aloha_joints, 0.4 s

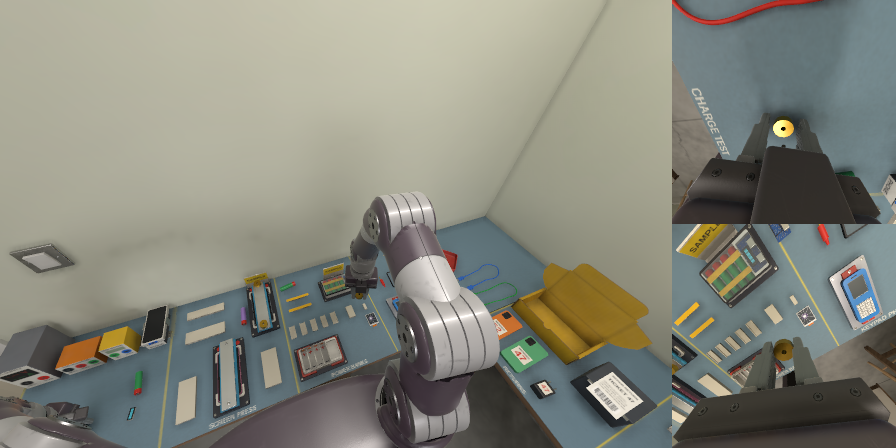R joints 9 12 52 91 0 25 -165, 392 -238 166, -1 0 -100, -40 -92 1, 26. L joints 57 75 12 58 0 35 17, 333 605 17, 0 0 -100, 96 -27 0, 40. Torso joints 827. Base. Camera 20 -25 887, 68 -24 -69, -33 -94 0
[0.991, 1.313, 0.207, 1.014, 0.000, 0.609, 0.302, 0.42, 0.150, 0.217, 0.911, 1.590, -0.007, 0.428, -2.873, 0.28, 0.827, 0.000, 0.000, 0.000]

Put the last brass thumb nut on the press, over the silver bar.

[0.992, 1.318, 0.207, 1.011, 0.000, 0.607, 0.303, 0.42, 0.150, 0.217, 0.910, 1.590, -0.007, 0.429, -2.873, 0.22, 0.827, 0.000, 0.000, 0.000]
